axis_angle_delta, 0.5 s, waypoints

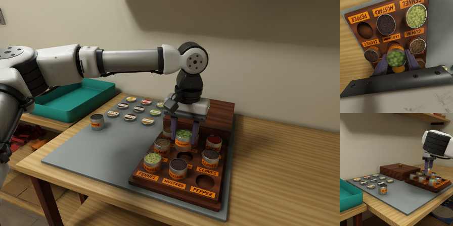R 709 -127 971, 0 0 -100, 4 100 0, 47. Base. Camera 243 -204 1302, 85 22 -48, 28 -96 5

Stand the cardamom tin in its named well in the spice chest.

position: 0.2 -0.7 -2.9; rotation: -0.69 -0.72 -0.07 0.4; gripper: 3.0
